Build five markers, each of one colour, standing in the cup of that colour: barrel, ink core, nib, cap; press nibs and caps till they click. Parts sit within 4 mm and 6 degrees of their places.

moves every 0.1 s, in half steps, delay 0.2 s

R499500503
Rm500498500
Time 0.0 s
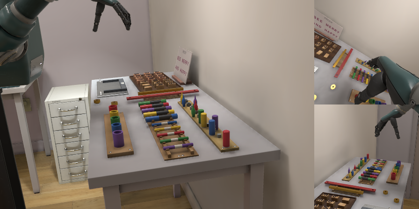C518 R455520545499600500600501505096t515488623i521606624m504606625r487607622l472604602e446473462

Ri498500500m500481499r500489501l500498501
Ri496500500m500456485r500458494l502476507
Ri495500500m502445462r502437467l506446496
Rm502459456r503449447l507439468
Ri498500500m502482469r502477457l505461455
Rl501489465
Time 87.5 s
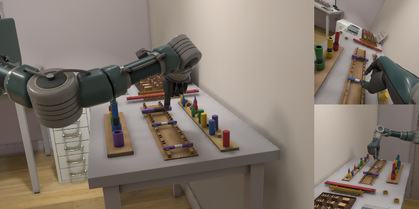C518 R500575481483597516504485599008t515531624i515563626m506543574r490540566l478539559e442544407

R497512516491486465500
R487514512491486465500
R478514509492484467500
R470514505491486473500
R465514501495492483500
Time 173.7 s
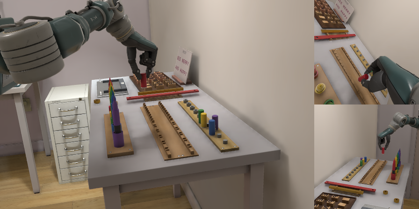C518 R479552492499600500581501559004t515534624i515562625m507545562r490543556l478542551e440517398

R419476570
R423480567
R428484563
R446494547
R465502530
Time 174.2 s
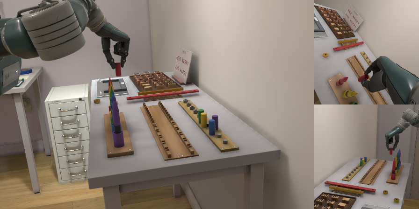C518 R460547508499600499581501559004t515534624i515562625m507545562r490543556l478542551e446511410

R481504514501500502500
hold
hold
hold
R498500501501500497500
R496502499503500495500
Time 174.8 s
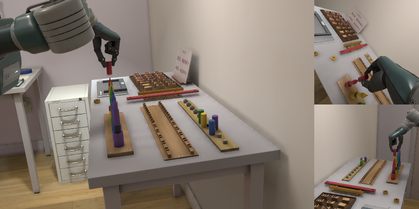C518 R453547513499600499581501559004t515534624i515562625m507545562r490543556l478542551e449509417

R496508499504500492500
R496514499504500492500
R496522499
R498528501
R499532503
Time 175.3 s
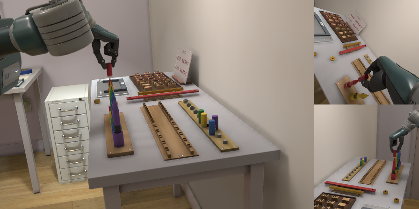C518 R453549513503600502581496559004t515534624i515562625m507545562r490543556l478542551e449512416

R499532503t500507498i501493498e501514496
R496526501t500502499i500498499
R496520501t500499500i500501500
R497512503t500499500i500501500
R499504503t500498500i500502500
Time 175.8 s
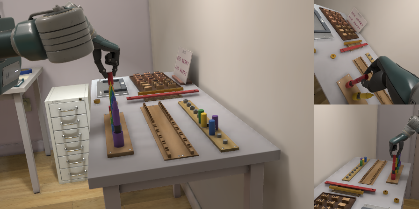C518 R453557513503600502581496559005t515534624i515563625m507545562r490543556l478542551e450515415

Rt500498500i500502500
Rt501497500i500503500
R498498501t501497500i500501500m500500502r500499502l500499501
R499486503499500503500t500498500i500499500m500499506r500498506l501498505
R499476504496500506500t500503500i500498500m500498512r500497510l501497509
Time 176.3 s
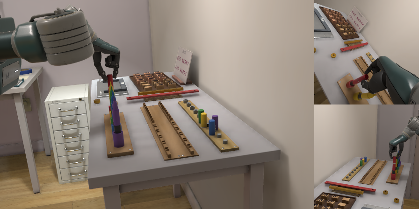C518 R453558513503600502581496559010t515531624i515566625m507545562r490543556l478542551e450516415

R501472504496500506500t500505500i500496500l501498507
R501476502497500503500i500496500
R500486500499500503500t500504500i500496500
Rt500504500i501495500
R499500503t500504500i501495500
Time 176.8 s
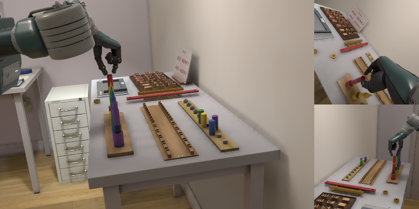C518 R453552513500600500581500559004t515534624i515562625m507543574r490540566l479539559e450512416

R497502503t500504500i501495500
R497504503t499504500i500495500
R498506501t499504500i500495500
R498508501t499504500i500495500
R499512503t501503499i501496499m500500499
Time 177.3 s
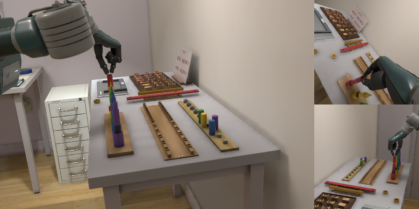C518 R454553513499600500581501559000t515539624i516556626m507543575r490540566l479539560e450512417

R497514503t501508497i501492497m500500498r500500498l500501498
R496520501498500501500t501513495i502487495m500500497r500500497l501500497
R498524501m500500497l501500497
R498528501t502513496m500500497r500500497l501501497
R498530501m500500497r500500497l501501497
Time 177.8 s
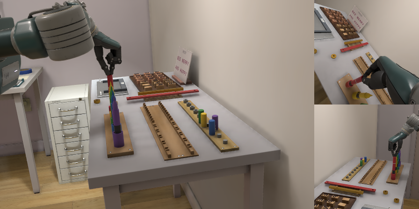C518 R454554513500600500581500559000t514541624i516553626m507543573r490540564l479539558e450513417

Rm500500497
Rm500500497r500501497l500500498
hold
R496524501t502512496m500500498l500500498
R496510501t501505498i501493497m499500500r500500501l501500500
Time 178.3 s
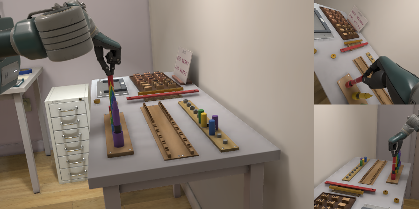C518 R454554513500600500581499559000t514542624i516554626m507543568r490540559l479540554e450514417

R501494497t501493500i500505499m500500504r500499504l501499504
R529484485t501485500i499514499m500500506l500499504
R560480470t501484500i499516500m500500502e481494462
R582494461t500489500i499511500m500500502r500500502l500500502
R593512458i499504500m500500502r500500502
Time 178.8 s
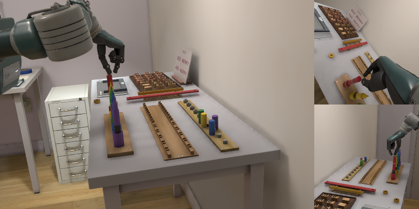C518 R460552510499600499581501559009t515529624i516564625m506543571r490540562l478539556e448513413

R599524456r500500502l500500502
R599528456m500500502r500500502
R597530456l500500502
R595532457e493522485
R595534457e498518492
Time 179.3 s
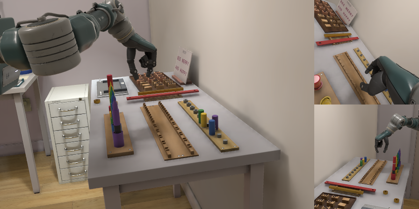C518 R487558498499600499581501559016t515525624i515569625m507543574r490540565l478539559e444520404

R593536458e499516498
R593538458
R594538459
R588542461
R581542464
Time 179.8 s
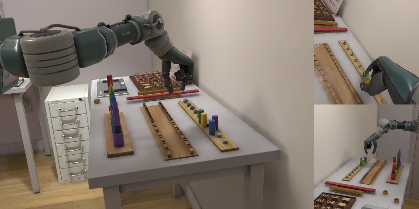C518 R513568486498600500581501559016t515525624i515569625m507543574r490540566l478539560e445525405

R559536475
R533528485
R511514496
R502502499
hold
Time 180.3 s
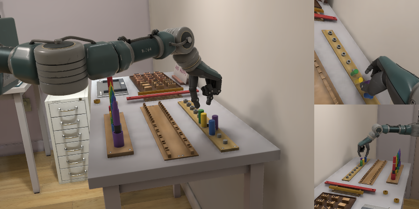C518 R527576480499600500581501559016t515525624i515569625m507543574r490540566l478539560e447530410

hold
R496508501
R496518501
R498530501
R498536501
R496532501
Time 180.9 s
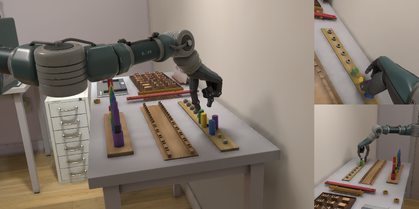C518 R527579480499600500581501559016t515525624i515569625m507543574r490540566l478539560e447531410

R496522501
R496512501
hold
R499498503
Rt500502500i500499500
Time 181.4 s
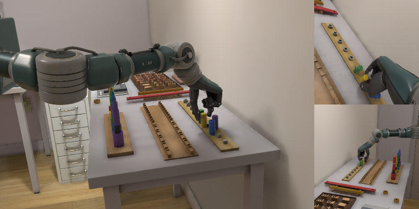C518 R527585480499600500581501559016t515525624i515569625m507543574r490540566l478539560e446534410

Rt500505500i500496500
hold
Rt500504500i500496500
Rt500504500i500496500
Ri501496500
Rt500504500i501496500
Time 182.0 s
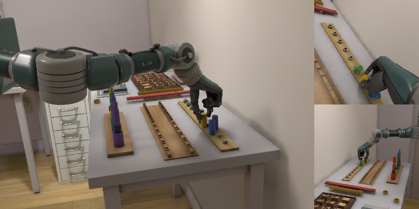C518 R527585480499600500581501559008t515530624i515564625m507543574r490540566l478539560e446534410

Rt500499500i500499500
Rt500504499i500496499l501500499
Rt501508497i501492497m500500497r500500498l501500497
R498496501t501510497i501491497r500500497e503490501
R498484501t501510497m500500497r500500497l501500497e502484499
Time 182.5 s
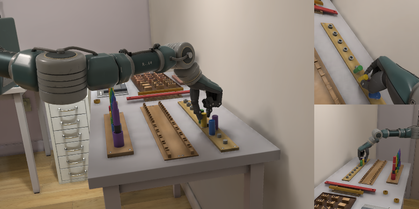C518 R527585480499600500581501559005t515532624i516561625m507543573r490540565l479539559e446534410

R496466501m500500497r500500497l501500497e502486499
R491440505m500500497r500500497e501478497
R485416505m500500497r500500497l500500498e500466494
R467408508m500500497r500500497l500500498e496462487
R448412515e492462482
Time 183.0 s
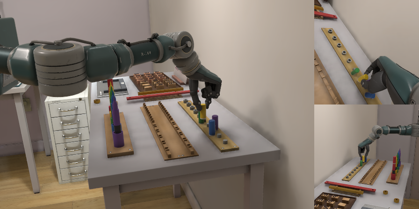C518 R526573480499600500581501559004t515533624i516561625m507543568r490539560l479539555e446528408

R433420519m500500497r500501498l500501498e486462475
R423430522
R414442526
R408454527m500501498r499501499l500501499
R404462527
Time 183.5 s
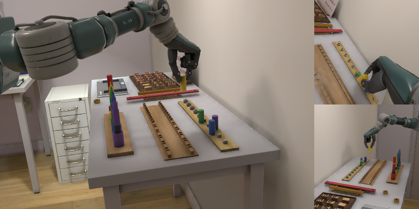C518 R508553485500600500581500559004t515533624i516561625m507544565r491540558l479540552e443518402

R402468527e486478483
R400474528r500502499l500501499e487476485
R398480528
R398486528
R398492530
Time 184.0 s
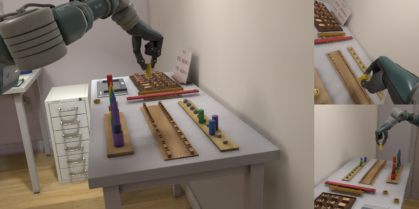C518 R482545491500600500581500559005t515533624i516561625m507545563r490542556l478542551e439513398

R402498529
R410504527
R433512519e505492509
R459516511e502494506
R481510506
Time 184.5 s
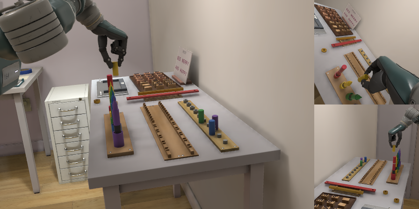C518 R458546497500600499581501559005t515533624i516561625m507545563r490543556l478542551e441510400

hold
hold
hold
R499500503501500497500
R498504501503500497500
R496512501503500497500
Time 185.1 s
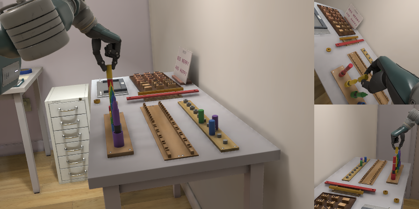C518 R456547498499600500581501559005t515533624i516561625m507545563r490543556l478542551e441509400

R496520501
R499526503
R499528503
R499526503
R496526501t501507498i501494498
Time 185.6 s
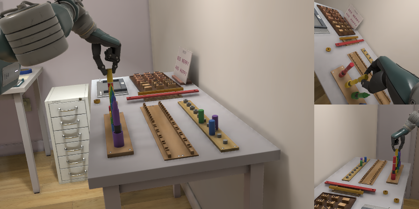C518 R456552498501600501581498559005t515533624i516561625m507545563r490543556l478542551e441513399

R498522501t500502500i500498500
R499518503t500499500i500501500
R499510503t500499500i500501500
Rt500498500i500502500
hold
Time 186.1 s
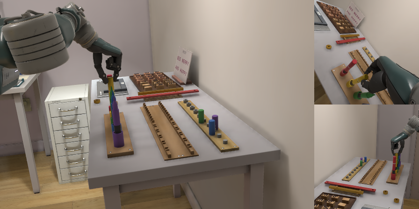C518 R456557498501600501581498559006t515532624i515562625m507545563r490543556l478542551e441516399

hold
R499488503t500499500m500499503r500498502l500499501
R499476503498500501500t500502500i500498500m499499511r500498510l501497509
R499470503497500503500t500504500i500496500
R499474503495500504500
Rt500504500i500496500r500500502
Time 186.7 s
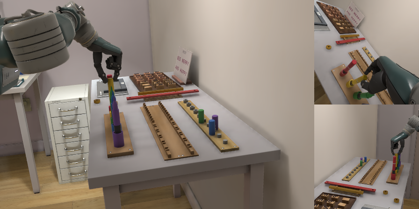C518 R456555498501600501581499559007t515531624i515563625m506543570r490540562l479539556e441514400

Rt500504500i500496500
Ri501496500
R498502501t500504500i501495500
R499504503t500504500i501495500
R499506503i500495500
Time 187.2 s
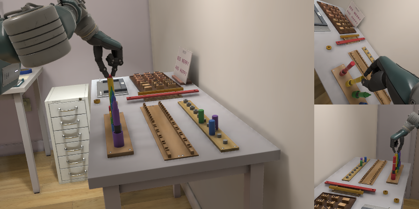C518 R456552498499600499581501559000t515537624i516557625m506544574r490540566l479539560e441513401

R499508503t500504500i500496500
R496510501t500501500i500498500
R496514501t500506498i501493498m500500499r500500499l500500499
R496518501t501511497i502488496m500500497r500500497l500500497
R498524501t501513496i502487495l501500497
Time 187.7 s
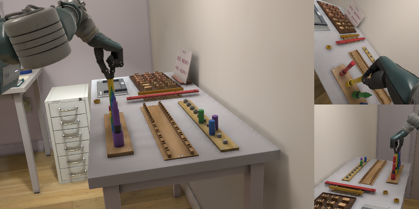C518 R456554498499600499581501559000t515540625i516553626m506544574r490540566l479539560e441514400

R498526501m500500497r500500497
R498526501m500500497r500500497l501501497
Rm500500497
Rm501500497r500500497
Rm501500497r500500497l500500498
